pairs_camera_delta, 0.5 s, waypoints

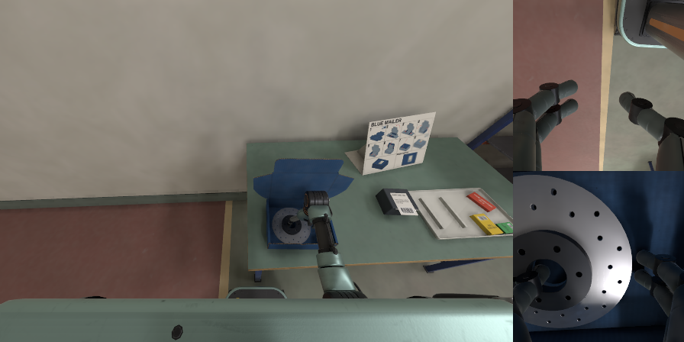R 217 249 798, 1 61 79, 100 -1 -1, 93, tips 0 -62 145, 12 48 147, -12 47 146. L -285 769 533, 0 79 61, 100 0 0, 44, tips 0 31 145, 12 -30 147, -12 -30 147. Base. Head 0 52. Camera 1597, 0 -62 -78

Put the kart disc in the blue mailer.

R: position x=+3 y=+12 z=+8 rotation rx=-0.8 ry=-0.8 rz=+0.4 grip=-30 thumb thumb_x=+0 thumb_y=+25 thumb_z=+0 index index_x=+0 index_y=-12 index_z=+0 middle middle_x=+0 middle_y=-11 middle_z=+0 | L: position x=+1 y=-2 z=+0 rotation rx=-0.1 ry=-0.2 rz=+0.1 grip=+1 thumb thumb_x=+0 thumb_y=+0 thumb_z=+0 index index_x=+0 index_y=+0 index_z=+0 middle middle_x=+0 middle_y=+1 middle_z=+0 | base forward=+0 left=-1 turn_left=+0.0 | head pan=-0.1 tilt=+0.0
